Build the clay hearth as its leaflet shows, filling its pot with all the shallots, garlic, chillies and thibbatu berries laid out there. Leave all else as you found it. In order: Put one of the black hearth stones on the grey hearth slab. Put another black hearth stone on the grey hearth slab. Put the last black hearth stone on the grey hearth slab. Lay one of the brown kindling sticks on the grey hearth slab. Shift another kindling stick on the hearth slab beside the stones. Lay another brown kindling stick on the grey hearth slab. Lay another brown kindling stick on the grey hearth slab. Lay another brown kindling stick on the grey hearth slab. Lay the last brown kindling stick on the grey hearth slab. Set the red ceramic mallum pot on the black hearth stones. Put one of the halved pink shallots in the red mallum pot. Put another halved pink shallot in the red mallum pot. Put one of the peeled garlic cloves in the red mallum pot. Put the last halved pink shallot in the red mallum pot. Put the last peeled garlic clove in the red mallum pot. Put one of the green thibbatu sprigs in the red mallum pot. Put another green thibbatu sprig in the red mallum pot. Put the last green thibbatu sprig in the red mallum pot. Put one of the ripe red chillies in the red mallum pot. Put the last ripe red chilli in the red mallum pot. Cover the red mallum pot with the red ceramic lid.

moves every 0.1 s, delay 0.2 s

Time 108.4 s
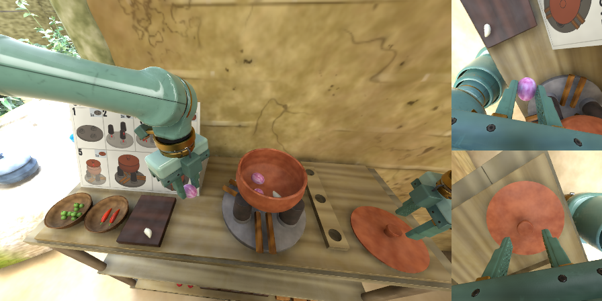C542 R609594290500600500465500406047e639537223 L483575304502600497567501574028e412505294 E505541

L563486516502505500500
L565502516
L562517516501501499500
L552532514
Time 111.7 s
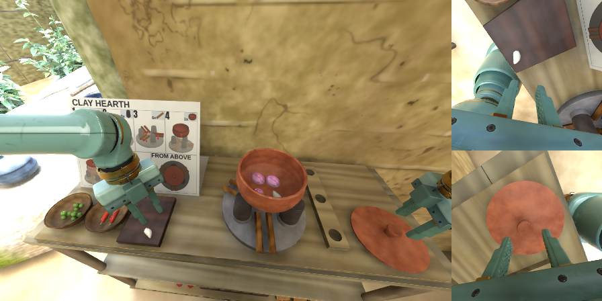C542 R609594290499600500465500406047e639537223 L455591294517597484571499570028e381524278 E505541

hold
hold
hold
hold
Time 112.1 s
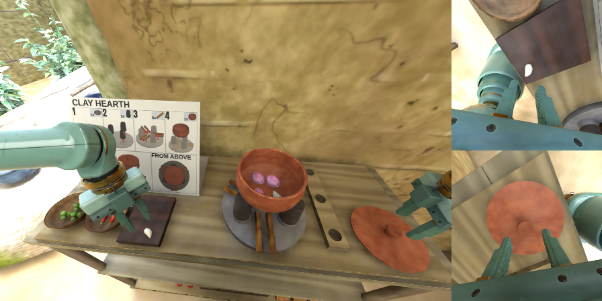C542 R609594290499600500465500406047e639537223 L449594292518597483571499570028e375529271 E505541

L500514500
L500528500
L500533500
L500528500
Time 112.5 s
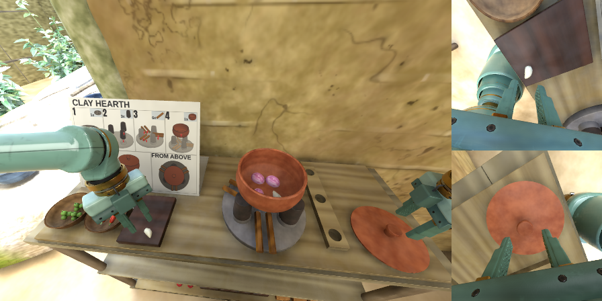C542 R609594290499600500465500406047e639537223 L449598292517597483571500570028e375530272 E505541

L500517499
L500506499
hold
hold
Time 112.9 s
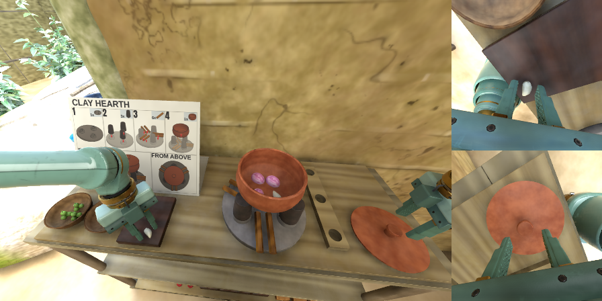C542 R609594290499600500465500406047e639537223 L450608292517597483571500570028e376535274 E505541

L500499500500500500480
hold
hold
L500500499
hold
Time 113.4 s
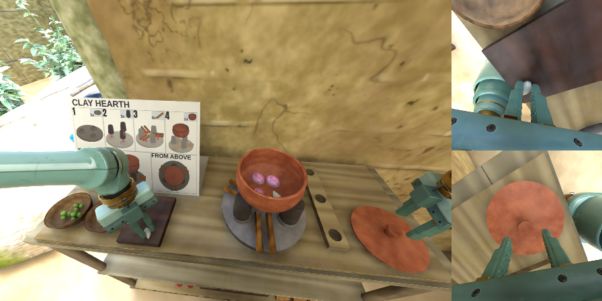C542 R609594290499600500465500406047e639537223 L450608292517597483571500570013e376535274 E505541

L500500499500500500496
L500500500500500500504
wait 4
L506489501
L515478503501500501500
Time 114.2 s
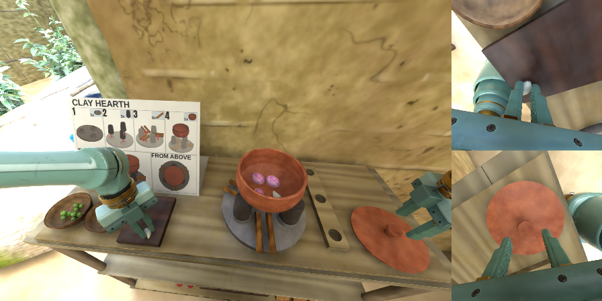C542 R609594290499600500465500406047e639537223 L450608292517597483571500570013e376535274 E505541

L530468506502501502500
L544463508502501503500
L552460510503502503500
L556460511503502503500
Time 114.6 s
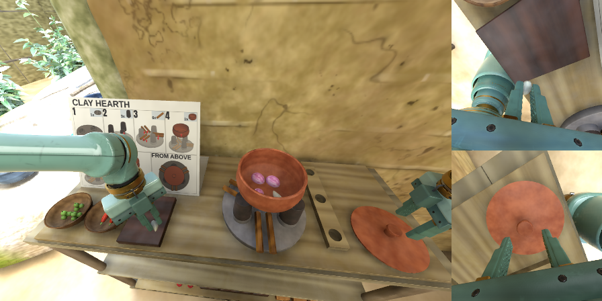C542 R609594290500600500465500406047e639537223 L458598294515598485572500570013e381530279 E505541

L556460511503502502500
L555460510504501502500
L555460511504501502500
L557461511504501502500
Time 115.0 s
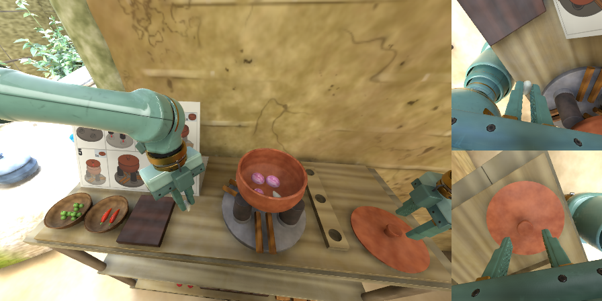C542 R609594290500600500465500406047e639537223 L479583298510599488573501568013e402515293 E505541

L560467512504502502500
L562477512504502503500
L564496513504502503500
L563515513504502502500
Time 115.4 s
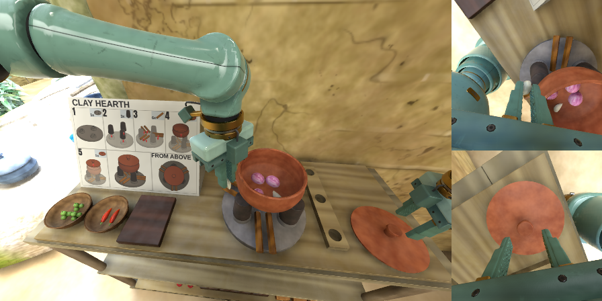C542 R609594290500600500465500406047e639537223 L506567303505600493575501566013e428502297 E505541

L557529512504502502500
L550532510504501501500
L535530507504501500500
L520524505503501500510
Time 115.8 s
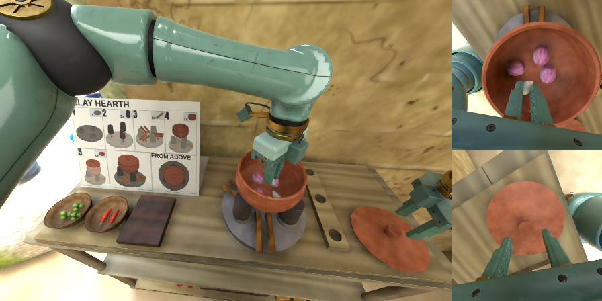C542 R609594290500600500465500406047e639537223 L531573307500600497576502564013e457505298 E505541

L507514503502500500509
L501506502501500499500
hold
hold
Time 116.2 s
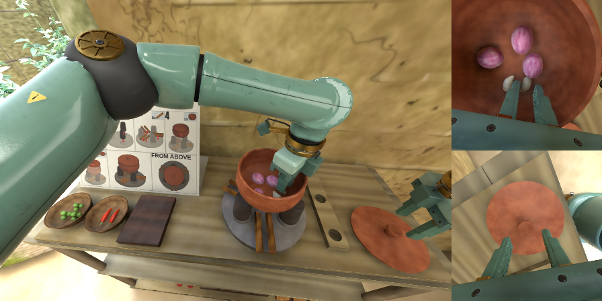C542 R609594290499600500465500406047e639537223 L539581309499600500577501564022e469512297 E505541

hold
hold
L500487500
L498475500500500500514
L490464499500499500500
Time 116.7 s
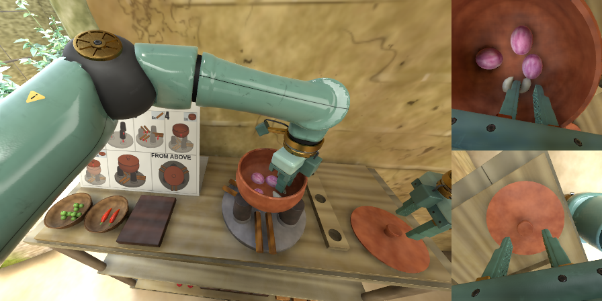C542 R609594290499600500465500406047e639537223 L538581309500600500577500564022e468512297 E505541

L479463499
L460473499500498500500
L442488498500497500500
L432497497499496501500
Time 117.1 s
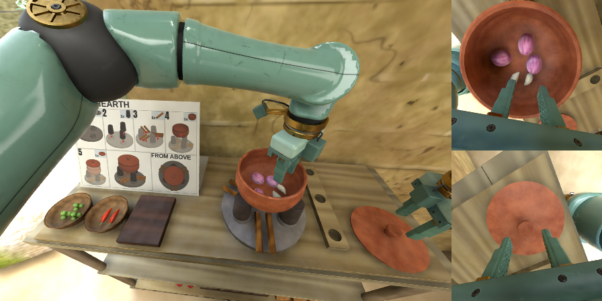C542 R609594290499600500465500406047e639537223 L534569309500600500576499564036e463505296 E505541

L429501497499497501500e433496501
L430506497499497501500e433503498
L431511497499496501500
L432515497499496501500
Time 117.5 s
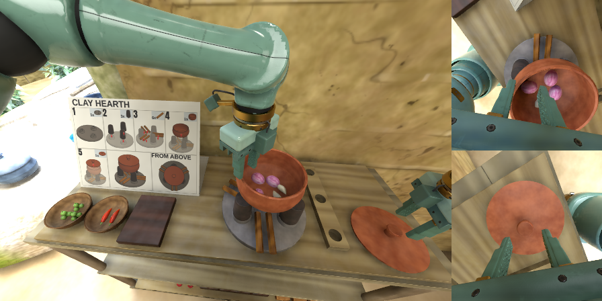C542 R609594290499600500465500406047e639537223 L509566308501600501573499568036e438499297 E505541

L432518497499497501500
L432520496499497501500
L433521496499497501500
L434520497499497501500
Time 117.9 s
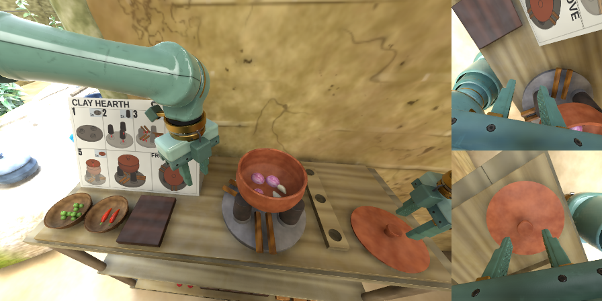C542 R609594290499600500465500406047e639537223 L481571308501600501570499571036e411503293 E505541

L432520497500496501500
L433520496500496501500
L432520496499497501500
L433520497499497501500
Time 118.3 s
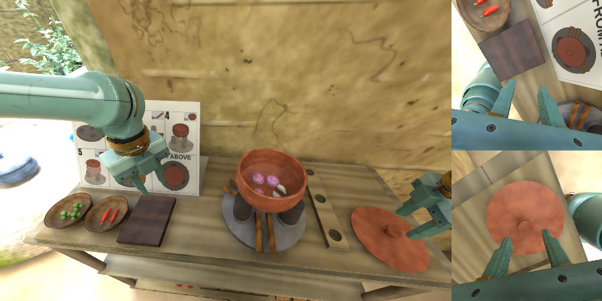C542 R609594290499600500465500406047e639537223 L454579307501600500566499575036e387513280 E505541

L434520497500497501500
L433521497500496501500
L432521497500496501500
L434520497499497501500
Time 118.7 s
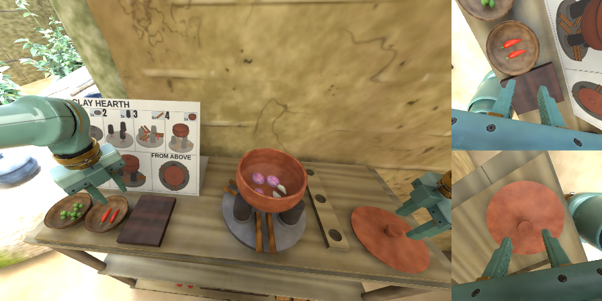C542 R609594290499600500465500406047e639537223 L430586306501600500563499577036e370527260 E505541

L438519497499497501500
L451515498
L465511498500498502500
L481505499
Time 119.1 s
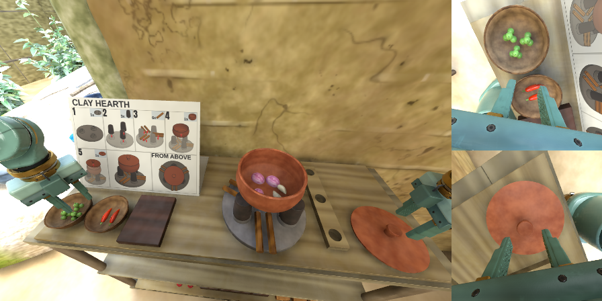C542 R609594290499600500465500406047e639537223 L402595306501600500560499580036e363538243 E505541

L493502499
hold
L500500499500500500500
hold
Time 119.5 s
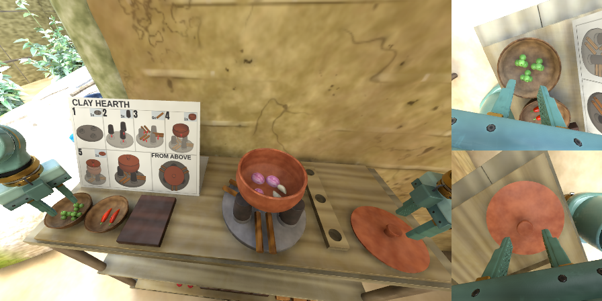C542 R609594290499600500465500406047e639537223 L390598305500600500558500582036e363541238 E505541

L499502500
L500513500
L500525500
L500530500
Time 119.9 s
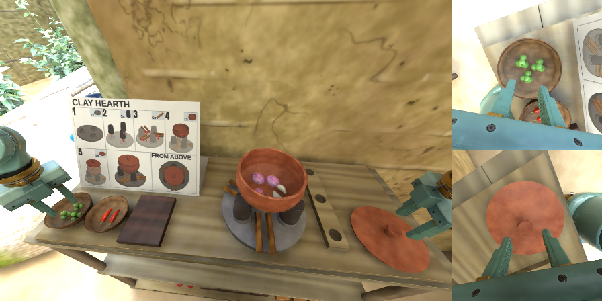C542 R609594290499600500465500406047e639537223 L390599305500600500558500582036e363541238 E505541

L500527500
L500516499
hold
hold
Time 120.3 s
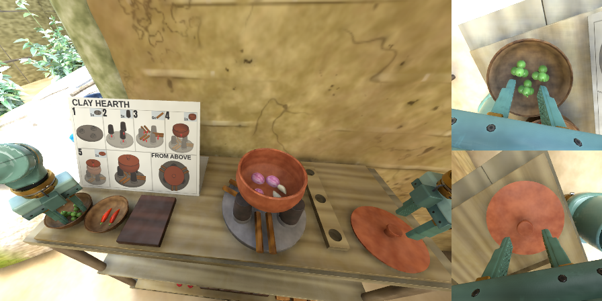C542 R609594290499600500465500406047e639537223 L390611305500600499558501582036e363541240 E505541

hold
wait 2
L500499500500500500481
hold
hold
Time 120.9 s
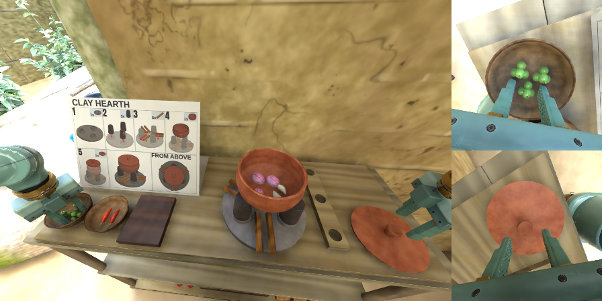C542 R609594290499600500465500406047e639537223 L390611305500600500558500582036e363541240 E505541

L500500500
hold
hold
L501489500500500500495
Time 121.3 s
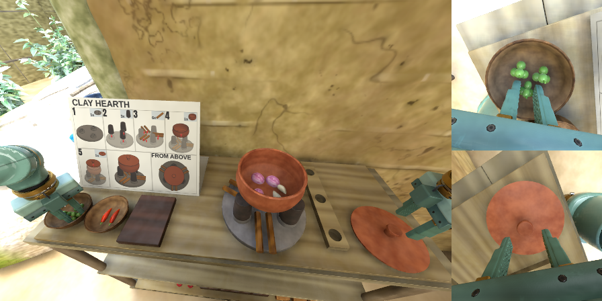C542 R609594290499600500465500406047e639537223 L390611306500600500558500582021e363541240 E505541

L505476500
L518466500500502500500
L534464501500504500500
L550468503500506500500
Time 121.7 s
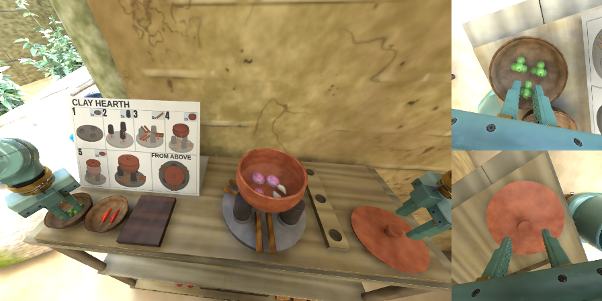C542 R609594290499600500465500406047e639537223 L391605306500600500558500582020e363541239 E505541

L560475503499507500500
L565479502499508500500e513477545
L566480502500508499500e519472548
L565480502500508499500
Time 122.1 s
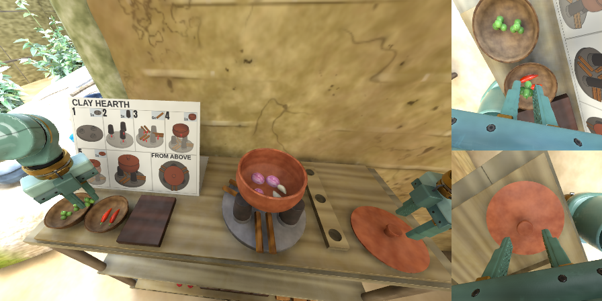C542 R609594290499600500465500406047e639537223 L409594306499600500564500577020e365536249 E505541

L565480502500507499500
L565480503500507499500
L566479503500508499500
L566479503500508499500
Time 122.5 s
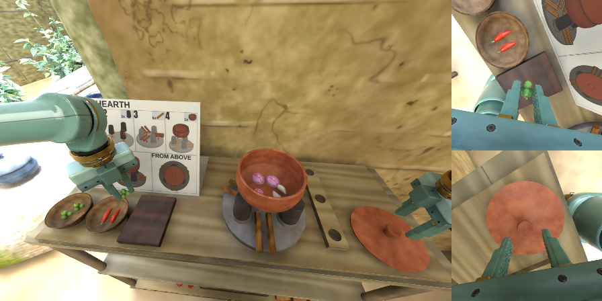C542 R609595290500600500465500406047e639537223 L439585308499600500572501569020e375524270 E505541

L565479503500507499500
L566479503500507499500
L566479503501508499500
L566479503501508499500
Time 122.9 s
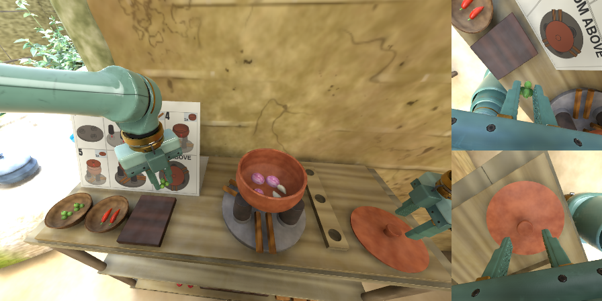C542 R609595290500600500465500406047e639537223 L466576309499600500579501561020e395513287 E505541

L566479503500508499500
L566480503500507499500
L565483503501507499500
L561491502501507499500
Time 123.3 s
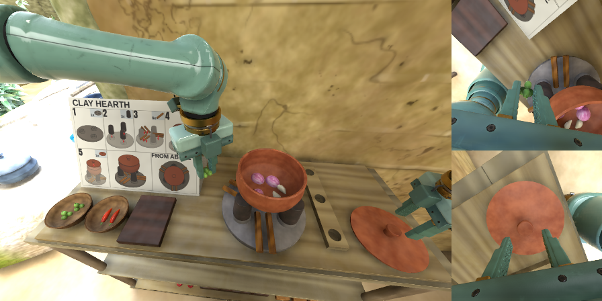C542 R609595290500600500465500406047e639537223 L494568310499600499586501551020e420504296 E505541

L552503502501506499500
L536524502500504499500e535522509
L522540501500503499500
L510539501
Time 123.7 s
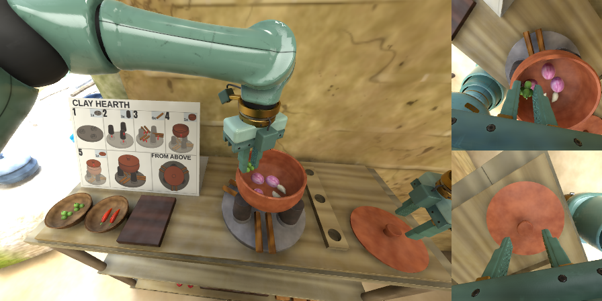C542 R609595290499600500465500406047e639537223 L517566311499600500590501544020e444503299 E505541

L504528500501501499510
L501515499
L500506499
hold
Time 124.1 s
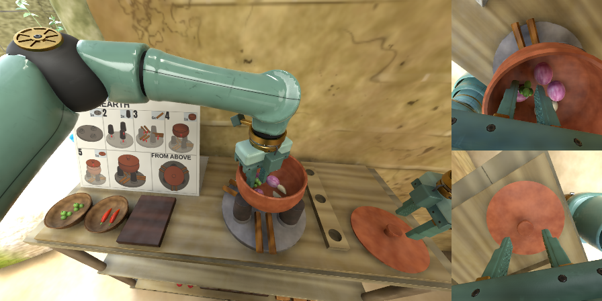C542 R609594290499600500465500406047e639537223 L521580311499600500591501542030e450512302 E505541

hold
hold
L500489500
L499476500
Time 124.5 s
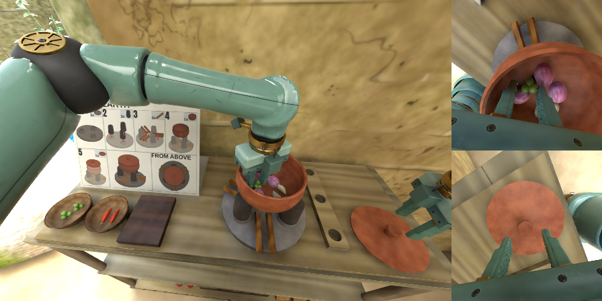C542 R609594290499600500465500406047e639537223 L521581311500600500591500542030e450513302 E505541

L496462500
L489457500500501500505
L473468500500502500500
L456486500500504500500
